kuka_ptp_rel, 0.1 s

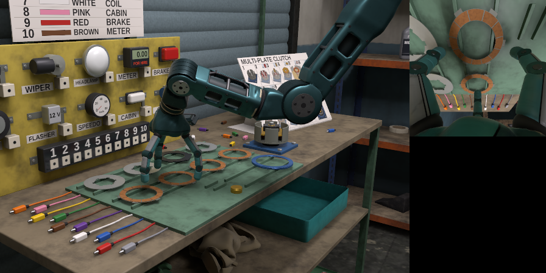R joints -41 28 82 -34 -92 -113, 477 285 48, 0 10 -99, -86 50 5, 131, tips 0 -74 152, 64 37 152, -64 37 153. Torso joints 728. Base. Camera -205 1055 414, 57 -78 -26, -80 -60 1

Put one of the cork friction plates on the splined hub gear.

PTP_REL {A1 0.02, A2 -0.18, A3 -0.69, A4 0.02, A5 0.75, A6 0.47}
GRIP(131.1)
